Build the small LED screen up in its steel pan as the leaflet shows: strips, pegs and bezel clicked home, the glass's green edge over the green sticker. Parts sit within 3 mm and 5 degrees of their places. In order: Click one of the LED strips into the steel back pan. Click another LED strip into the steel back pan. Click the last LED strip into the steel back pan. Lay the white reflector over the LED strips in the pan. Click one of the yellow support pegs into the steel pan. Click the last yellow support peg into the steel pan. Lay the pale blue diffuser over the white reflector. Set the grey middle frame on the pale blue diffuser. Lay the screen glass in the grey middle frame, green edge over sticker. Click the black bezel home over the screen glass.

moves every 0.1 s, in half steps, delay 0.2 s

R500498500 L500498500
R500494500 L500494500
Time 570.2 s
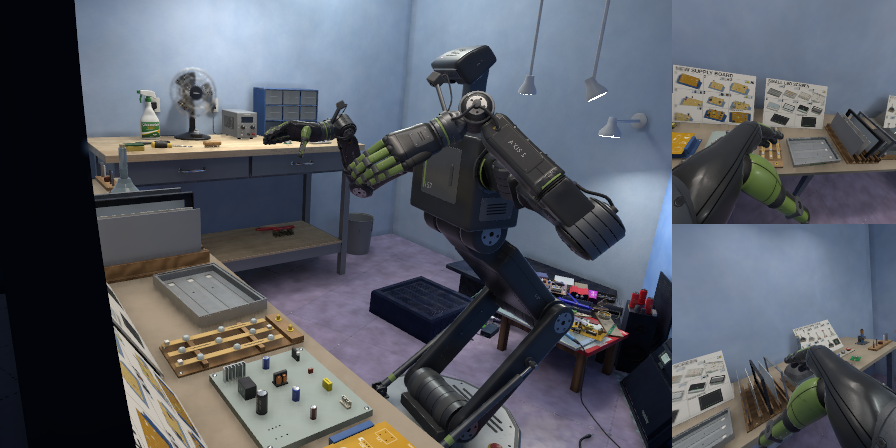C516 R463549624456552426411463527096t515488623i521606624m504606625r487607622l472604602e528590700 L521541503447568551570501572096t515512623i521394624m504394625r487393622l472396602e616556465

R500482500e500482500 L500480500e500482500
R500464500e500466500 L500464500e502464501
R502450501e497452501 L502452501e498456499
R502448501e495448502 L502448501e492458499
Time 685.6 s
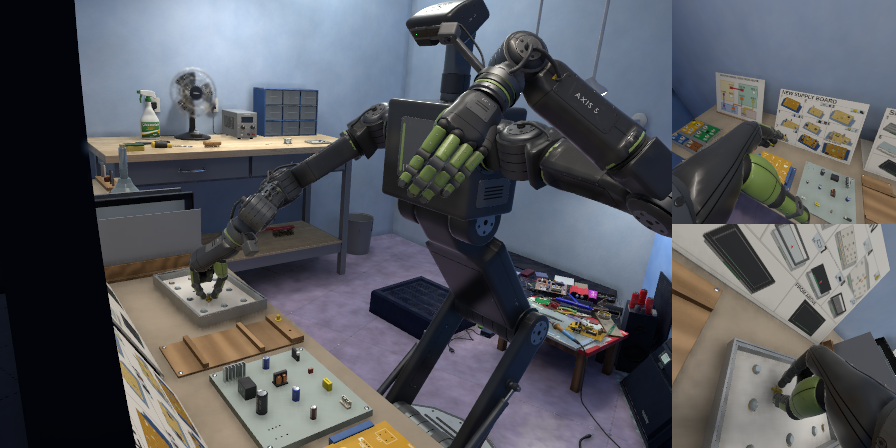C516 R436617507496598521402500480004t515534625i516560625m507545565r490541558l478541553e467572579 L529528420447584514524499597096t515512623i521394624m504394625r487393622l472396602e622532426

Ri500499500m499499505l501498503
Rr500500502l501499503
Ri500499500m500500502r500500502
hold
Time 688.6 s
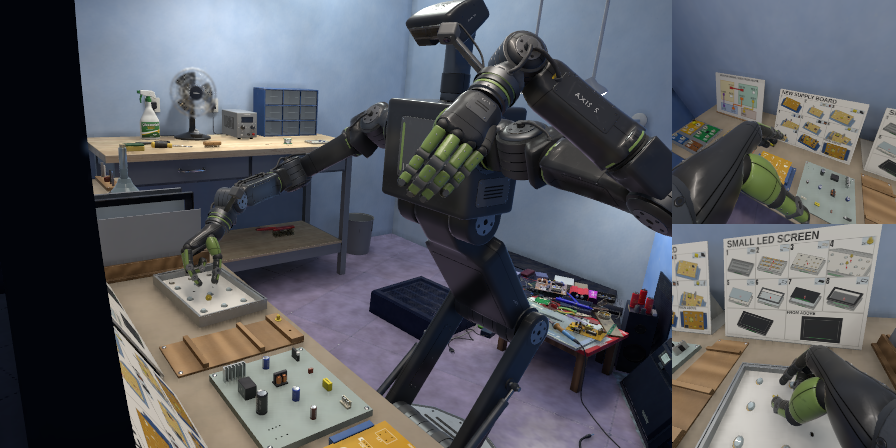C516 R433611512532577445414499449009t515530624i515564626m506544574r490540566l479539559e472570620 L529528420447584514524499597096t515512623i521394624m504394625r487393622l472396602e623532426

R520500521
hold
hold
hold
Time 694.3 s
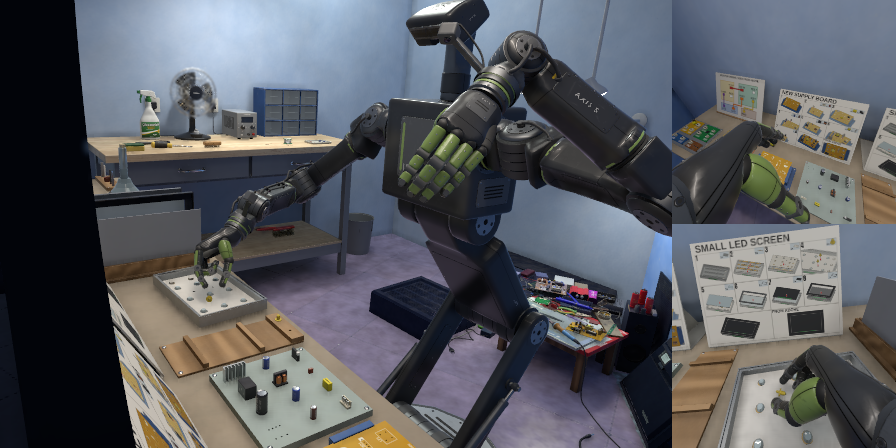C516 R437612511517575436404500473012t515528624i515565626m506544574r490541566l479539559e479578621 L529528420447584514524499597096t515512623i521394624m504394625r487393622l472396602e623532426

R496498498531498508500t500504500i501495500
R498498499533498509500t500504500i500495500
R496498498532498511500t500504500i500495500
R497500497530496510500t500505500i501495500
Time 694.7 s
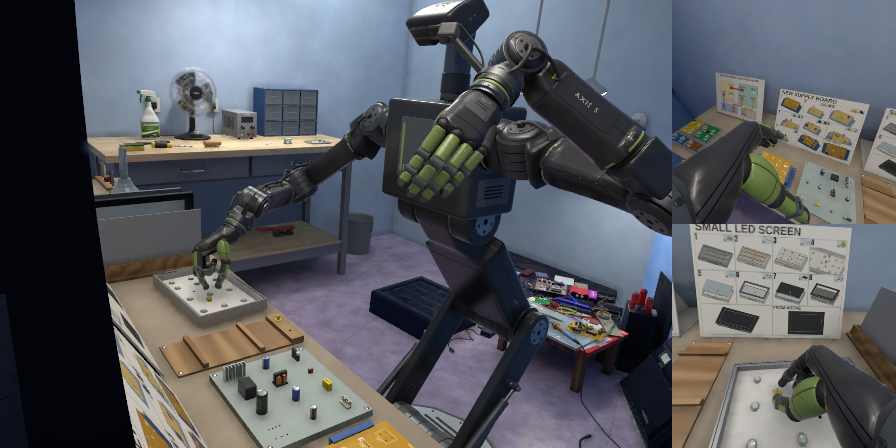C516 R436613511515583447404499472003t515534624i516560626m506544574r490541566l479539559e476577616 L529528420447584514524499597096t515512623i521394624m504394625r487393622l472396602e623532426

R497500497530496510500t500505500i501495500
R496500498530498510500t500505500
R498500499531498508500t500504499i500495498m500500499e481488458
R498502499533498509500t501506498i501493498m500500497r500500497l500501498
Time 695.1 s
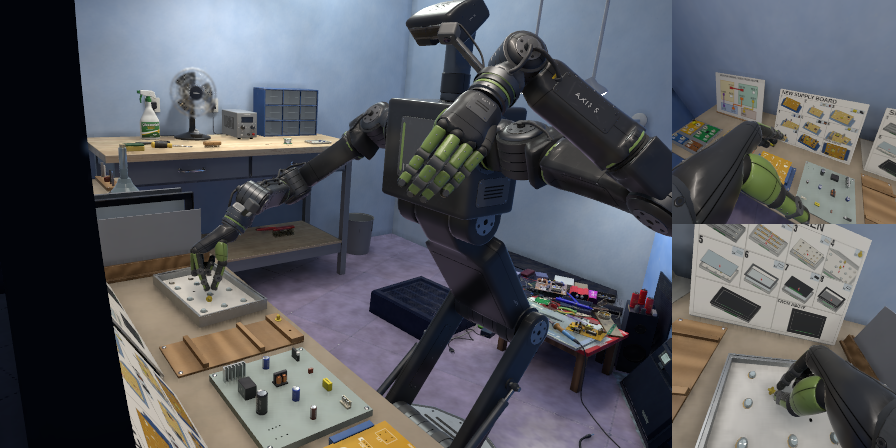C516 R435613511508595471405498469000t515540625i517554626m506544574r490541566l479539559e472576608 L529528420447584514524499597096t515512623i521394624m504394625r487393622l472396602e623532426

R496502498532498511500t501505498i501495498l500500497
R499502497527498509500t500504499i500499500m500500498l500500498
R498498499516498504500t500505498i500498499
Rt500504499i500501500m500500501r500500501l500500501
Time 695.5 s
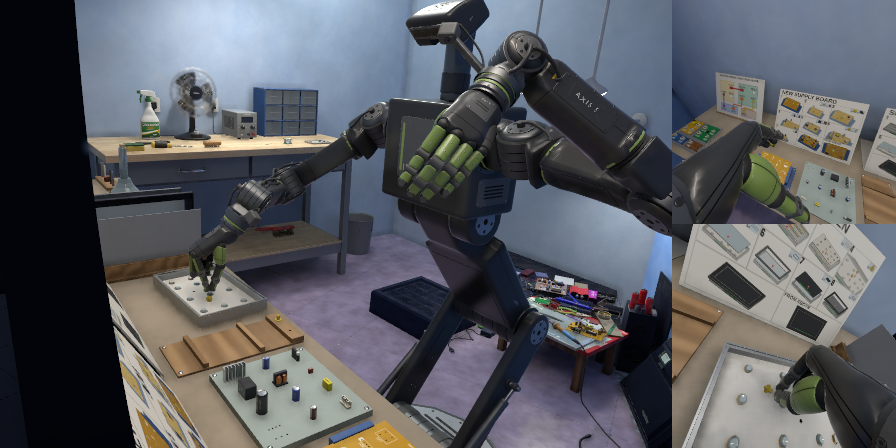C516 R434614511501600494405499468000t515540625i517551625m506544572r490541564l479539558e469574598 L529528420447584514524499597096t515512623i521394624m504394625r487393622l472396602e623532426

Rt501506498i501498499m500500501
Rt500504499i500501500
Rt501503499m500500501r500500501l501500501
Rt500503499
Rm500500501r500500501
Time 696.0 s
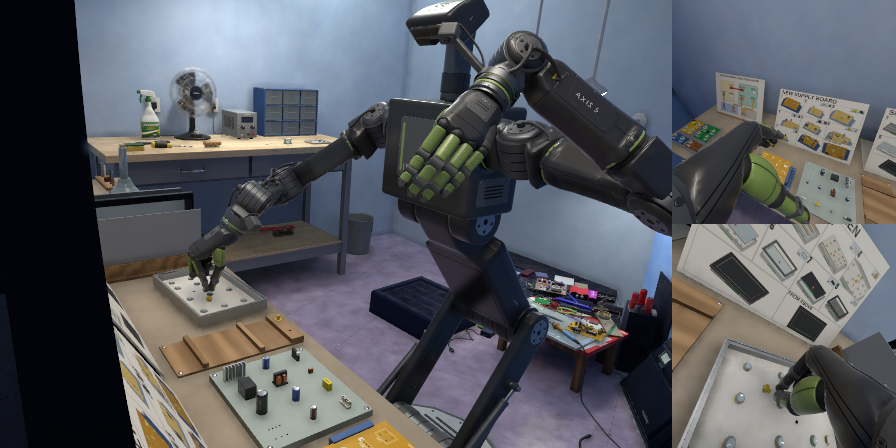C516 R434614511499600501406499467000t515539625i517550625m506544573r490541565l479539558e468573595 L529528420447584514524499597096t515512623i521394624m504394625r487393622l472396602e623532426

Rm500500501l500500501
hold
R501500503
R500506500
R501510498497500501500
R502508496
R503504497
R505500493
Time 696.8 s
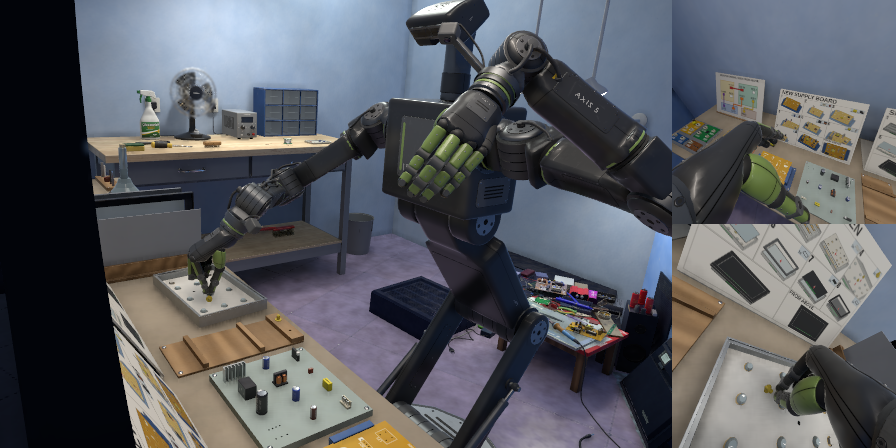C516 R434616510499600501406499467000t514539625i517550625m506544574r490541565l479539559e468574595 L529528420447584514524499597096t515512623i521394624m504394625r487393622l472396602e623532426

R506498491
R506496491
R506496491i500502500
R506496491
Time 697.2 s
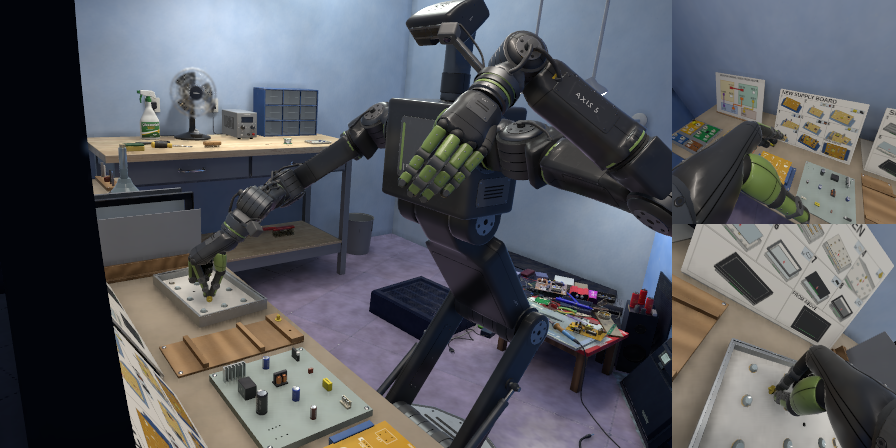C516 R435617509499600500406499467000t514539625i517550625m506544574r490541565l479539559e469575594 L529528420447584514524499597096t515512623i521394624m504394625r487393622l472396602e623532426

R506496491
R505498493i500501500
R505498493t500504499
R506496491t501509498i501494498m500500499l500500499
